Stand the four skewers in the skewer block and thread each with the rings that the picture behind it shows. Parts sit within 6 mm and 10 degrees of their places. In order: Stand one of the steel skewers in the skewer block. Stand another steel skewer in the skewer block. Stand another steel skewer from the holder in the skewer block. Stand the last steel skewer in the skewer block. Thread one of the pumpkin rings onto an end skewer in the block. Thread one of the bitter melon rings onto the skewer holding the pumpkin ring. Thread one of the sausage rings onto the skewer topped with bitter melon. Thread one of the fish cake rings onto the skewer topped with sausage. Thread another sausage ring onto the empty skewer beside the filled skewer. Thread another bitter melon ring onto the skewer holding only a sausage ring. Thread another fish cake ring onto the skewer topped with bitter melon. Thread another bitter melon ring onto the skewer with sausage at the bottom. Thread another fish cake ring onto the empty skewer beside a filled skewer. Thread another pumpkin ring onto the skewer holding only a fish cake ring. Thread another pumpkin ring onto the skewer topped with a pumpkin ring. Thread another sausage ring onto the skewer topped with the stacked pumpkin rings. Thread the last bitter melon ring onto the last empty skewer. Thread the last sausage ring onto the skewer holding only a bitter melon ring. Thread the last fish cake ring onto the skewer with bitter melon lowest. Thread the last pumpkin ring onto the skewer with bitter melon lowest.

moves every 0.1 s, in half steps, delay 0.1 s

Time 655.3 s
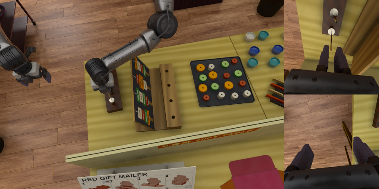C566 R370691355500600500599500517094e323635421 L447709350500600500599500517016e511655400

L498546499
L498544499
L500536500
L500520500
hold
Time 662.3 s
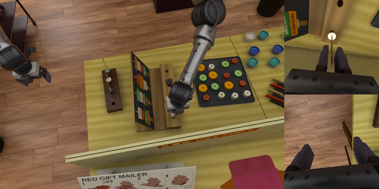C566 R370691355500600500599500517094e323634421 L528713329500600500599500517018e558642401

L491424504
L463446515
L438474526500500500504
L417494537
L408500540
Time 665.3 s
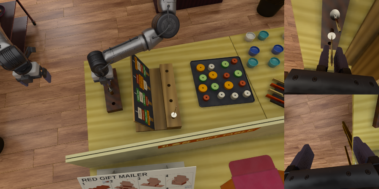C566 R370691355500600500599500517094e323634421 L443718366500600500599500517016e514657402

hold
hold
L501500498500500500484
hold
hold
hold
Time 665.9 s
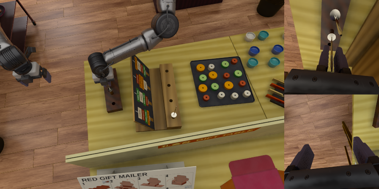C566 R370691355500600500599500517094e323634421 L443719366500600500599500517014e514657402

hold
hold
hold
hold
L500470500
L500440500
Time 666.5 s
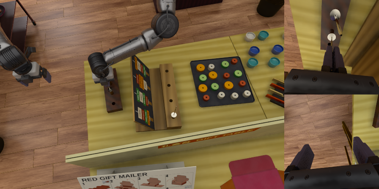C566 R370691355500600500599500517094e323634421 L443719366500600500599500517004e515657402

L504412498
L505396499
L513388498e526470469
L521388496e528466468
L535392493e535462469
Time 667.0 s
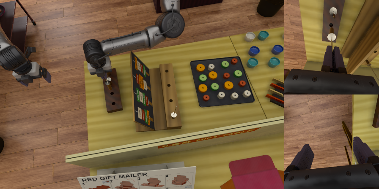C566 R370691355500600500599500517094e323635421 L445693366500600499599500517004e522651395

L545398492e551442458
L558406488e570420449
L574416486e583408454
L588434485e590428479
L598454484e591456503
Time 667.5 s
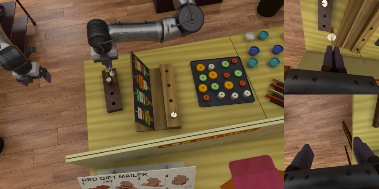C566 R370691355500600500599500517094e323634421 L460668363500600499599500516004e540632386

L605482484e592478522
L609506481e592488534
L605532481e584498543
L599548483e574504547
L596556483e564504548
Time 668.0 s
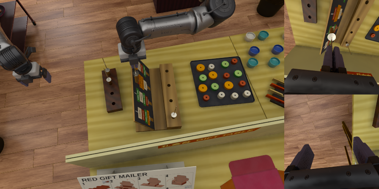C566 R370691355500600500599500517094e323635421 L488668358500600500599500517004e563629395

L593562486e557506548
L593564486e550510549
L591564485e541516548
L591564485
L584566488
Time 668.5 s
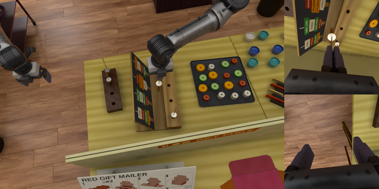C566 R370691355500600500599500517094e323635421 L513685354500600500599500517004e576632408

L564566490500500500500
L540564491
L518560497
L505550499
L502530501
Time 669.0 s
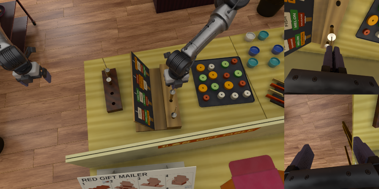C566 R370691355500600500599500517094e323635421 L526703352500600500599500517004e577637413

L500510500
hold
hold
L497504501
L496512500
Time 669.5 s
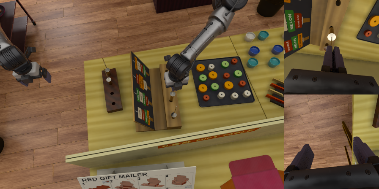C566 R370691355500600500599500517094e323635421 L526705352500600500599500516004e576638413

L497518501
L500522500
L500530500
L500538500
L499540502
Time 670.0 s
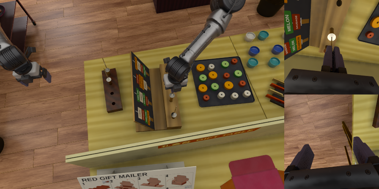C566 R370691355500600500599500517094e323635421 L526712352500600500599500517004e574641413

L500538500500500500514
L500524500
hold
hold
hold
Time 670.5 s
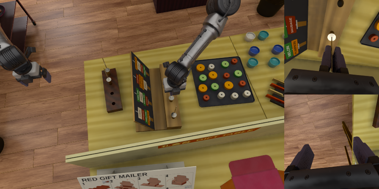C566 R370691355500600500599500517094e323635421 L526718352500600500599500517017e572643413

hold
hold
hold
hold
L500476500
L500448500e519474495
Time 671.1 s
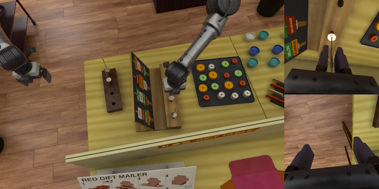C566 R370691355500600500599500517094e323635421 L526717353500600500599500517018e572642414

L498428499e525466494
L490424501
L465446512
L441472521500500500504
L417492529
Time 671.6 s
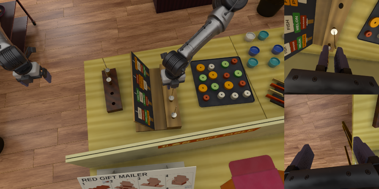C566 R370691355500600500599500517094e323635421 L519701355500600500599500517018e575638412

L406498532
L401500534
L401500534e447524475
L401500534e443522475
L403500533e439524477
